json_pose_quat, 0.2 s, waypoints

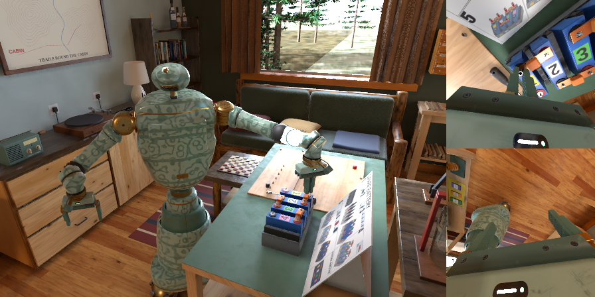R 374 -430 49, -9 0 -100, 0 -100 0, 110. L 569 459 149, -1 1 -100, 1 -100 -1, 9. Base. Camera 1474 -119 802, -88 22 -41, 25 97 -2
{"right": {"position": [0.374, -0.430, 0.049], "rotation": [0.002, 0.999, 0.000, -0.046], "gripper": 0.110}, "left": {"position": [0.569, 0.459, 0.149], "rotation": [0.003, -1.000, -0.004, 0.003], "gripper": 0.009}, "base": [0.000, 0.000, 0.000]}

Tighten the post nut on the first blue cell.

{"right": {"position": [0.373, -0.430, 0.049], "rotation": [0.002, 0.999, 0.000, -0.050]}, "left": {"rotation": [0.003, -0.999, 0.044, 0.003], "gripper": 0.012}}
